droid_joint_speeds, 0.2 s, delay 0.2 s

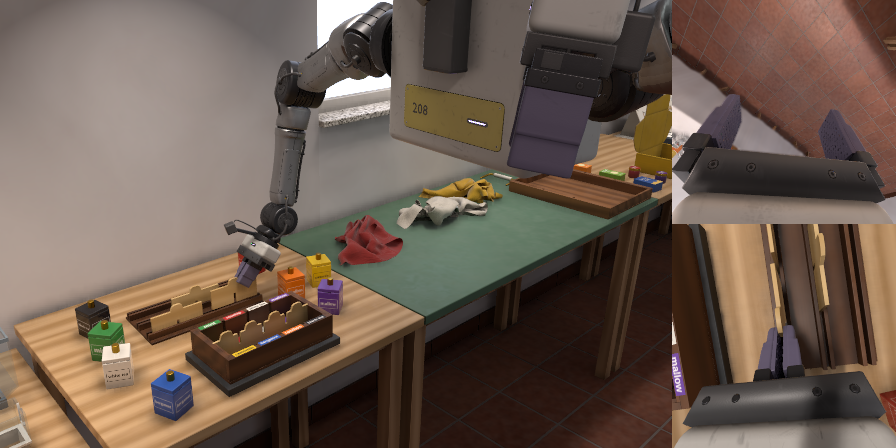R joints -31 71 -45 81 -99 -26 -8, 169 -579 76, 64 4 -77, 6 -100 0, 4. L joints -9 119 19 113 -65 77 -22, 428 420 670, 19 -2 -98, -77 -62 -13, 94. Torso joints 582. Camera 796 691 785, -54 -76 -37, -81 58 0

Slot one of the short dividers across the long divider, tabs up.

[-0.29, 0.23, 0.13, 0.73, 1.61, -0.48, -1.01, 1.00, 0.00, 0.00, 0.00, 0.00, 0.00, 0.00, 0.00, 0.00, 0.000]
